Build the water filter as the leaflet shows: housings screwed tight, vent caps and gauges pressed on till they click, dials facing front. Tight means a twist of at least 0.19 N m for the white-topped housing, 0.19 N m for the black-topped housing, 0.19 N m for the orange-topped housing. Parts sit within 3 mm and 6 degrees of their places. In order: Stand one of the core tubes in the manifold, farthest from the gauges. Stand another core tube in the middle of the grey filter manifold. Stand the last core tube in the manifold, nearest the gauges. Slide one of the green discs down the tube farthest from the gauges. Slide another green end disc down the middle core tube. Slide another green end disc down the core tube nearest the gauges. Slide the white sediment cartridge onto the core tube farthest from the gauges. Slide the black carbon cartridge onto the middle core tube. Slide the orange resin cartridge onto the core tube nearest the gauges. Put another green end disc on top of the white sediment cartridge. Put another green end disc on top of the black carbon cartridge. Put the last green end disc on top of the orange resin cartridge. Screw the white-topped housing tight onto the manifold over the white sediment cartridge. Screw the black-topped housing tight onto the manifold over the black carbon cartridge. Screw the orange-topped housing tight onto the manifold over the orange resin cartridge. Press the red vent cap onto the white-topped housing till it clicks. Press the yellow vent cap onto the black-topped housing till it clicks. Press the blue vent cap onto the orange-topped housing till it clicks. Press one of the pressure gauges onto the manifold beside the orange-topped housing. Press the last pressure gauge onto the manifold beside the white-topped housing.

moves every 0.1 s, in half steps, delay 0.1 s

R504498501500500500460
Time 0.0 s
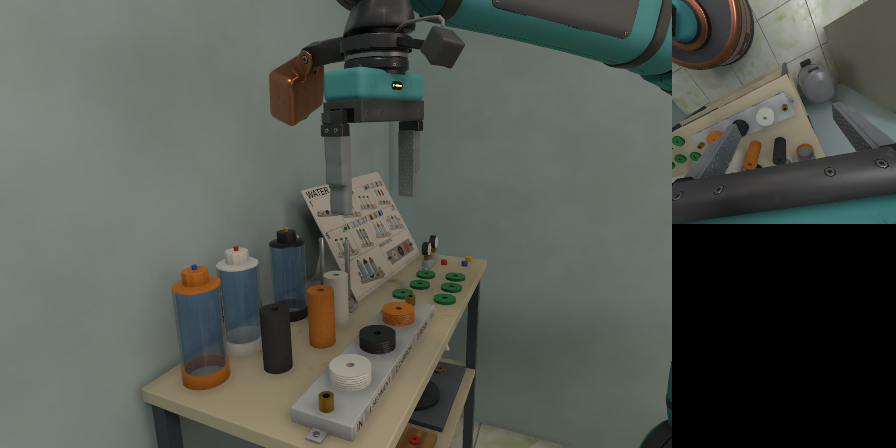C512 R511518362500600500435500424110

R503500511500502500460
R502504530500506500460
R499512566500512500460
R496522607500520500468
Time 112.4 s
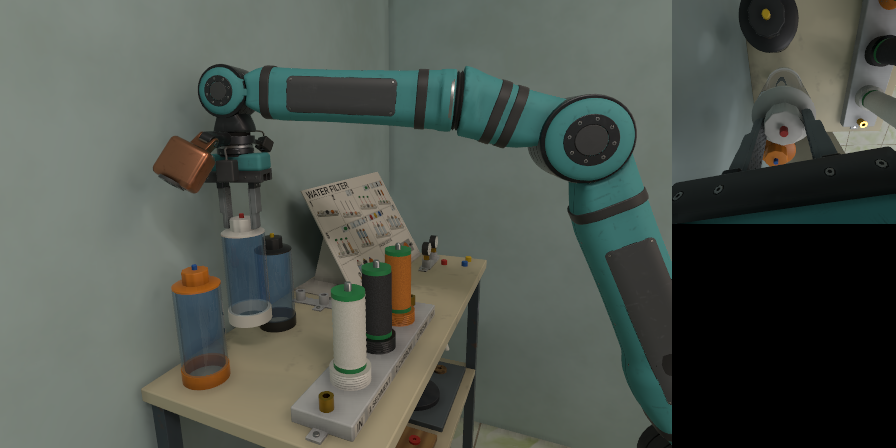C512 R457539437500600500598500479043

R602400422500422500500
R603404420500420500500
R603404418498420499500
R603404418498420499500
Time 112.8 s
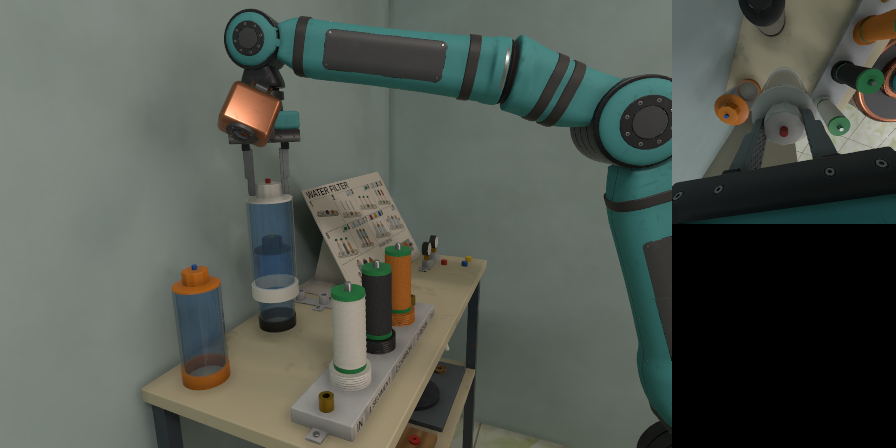C512 R473522424500600500598500521043

R603404420498420499500
R602408422500422500500
R594422428500428500500
R581440436500438500500
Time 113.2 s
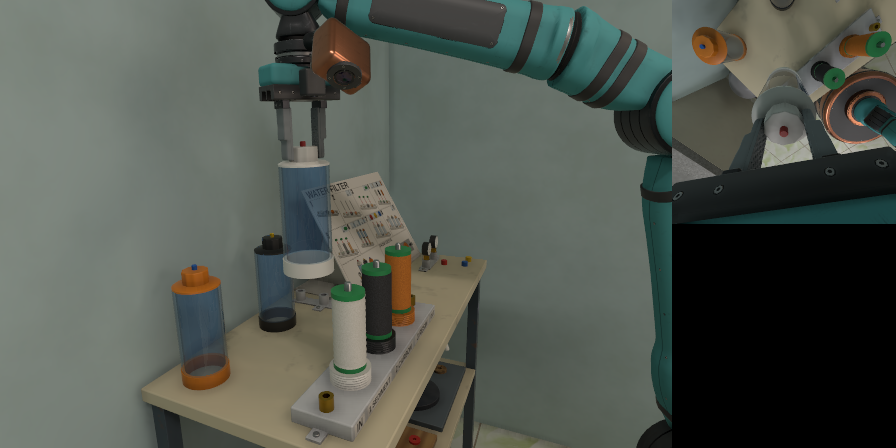C512 R489507411500600500579500562043

R564478452501450498500
R546512465501464498500
R529532479500478500500
R518534489
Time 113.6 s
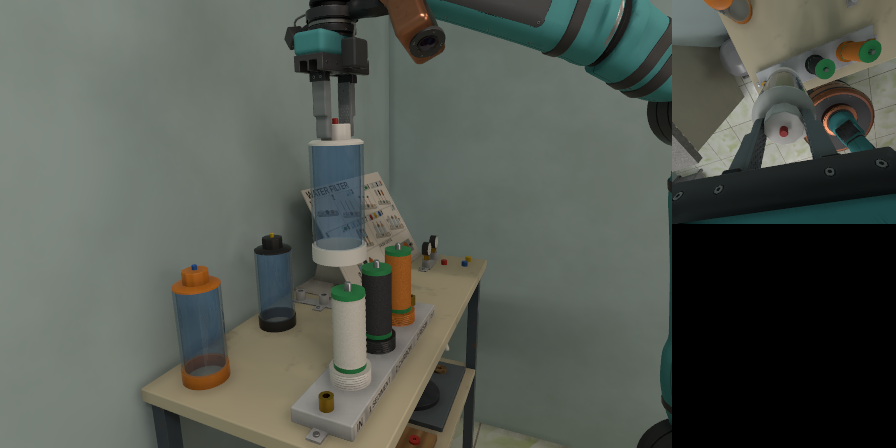C512 R501502403500600500556500583043

R509522497500496500500
hold
hold
hold
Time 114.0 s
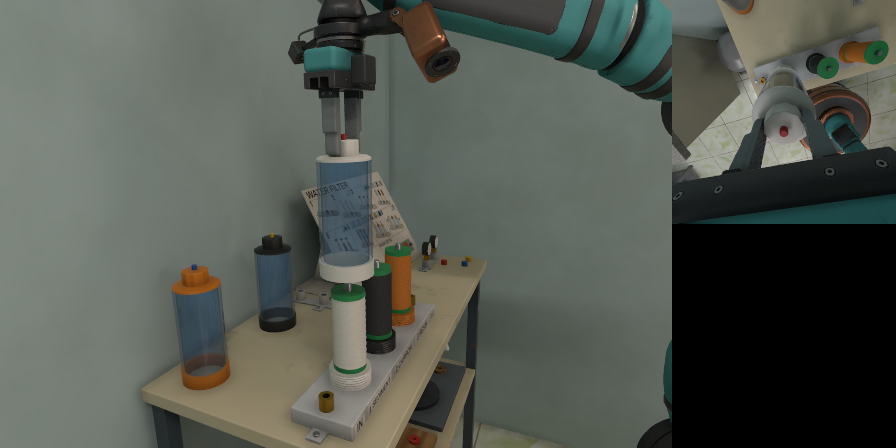C512 R502507401500600500552500586043

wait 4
R504494501
hold
hold
R504496499
hold
hold
R504500499
R502506499
R502518499
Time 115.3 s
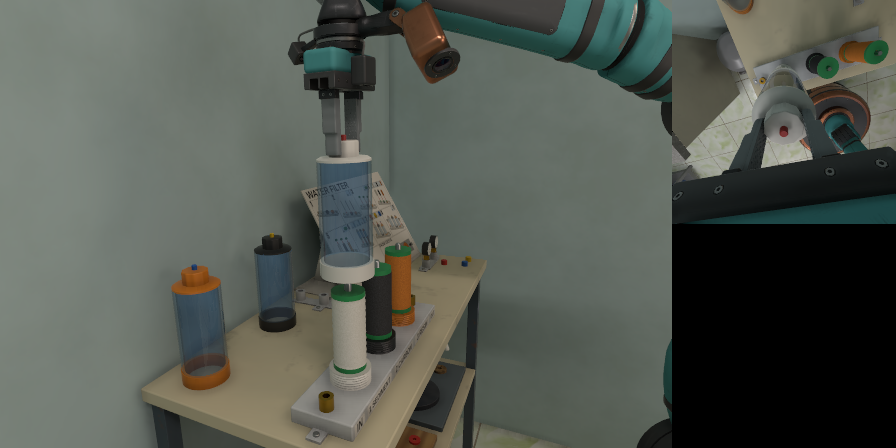C512 R502507401500600500552500586043

R502532499
R504554499
R504574499
R504592499
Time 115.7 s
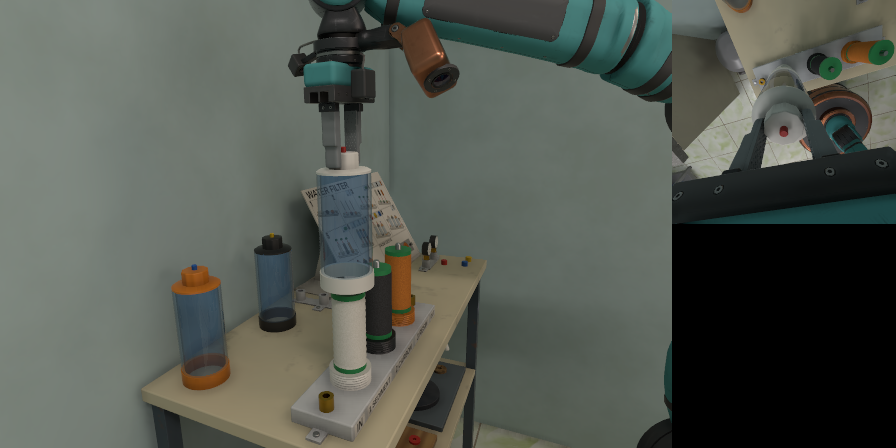C512 R502512401500600500552500586043

R504604501
R504608501
R504604501
R504582499
